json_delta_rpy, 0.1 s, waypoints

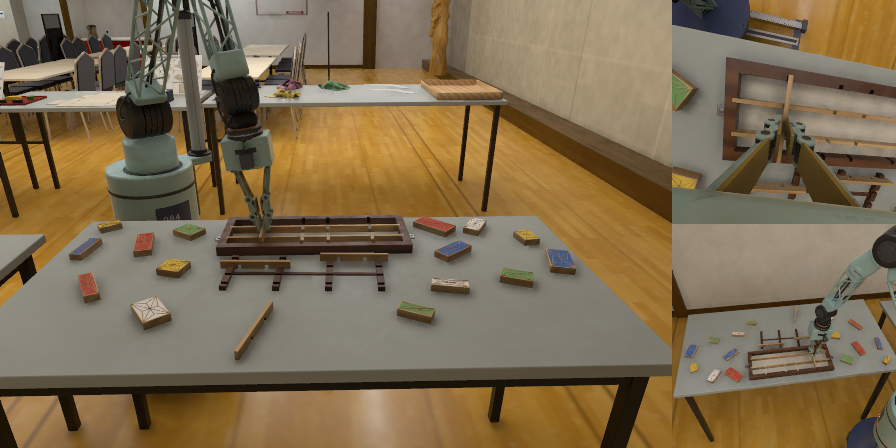R 630 14 54, 8 8 -99, 68 72 12, 7. Base. Camera 1623 -698 585, -65 65 -41, 71 71 0

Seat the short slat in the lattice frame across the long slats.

{"arm": {"position": {"x": -3.6, "y": -2.4, "z": -3.8}, "rotation": {"roll": -1.1, "pitch": 1.7, "yaw": -0.1}, "grip": 0.00}, "base": {"forward": 0.0, "left": 0.1, "turn_left": 0.0}}
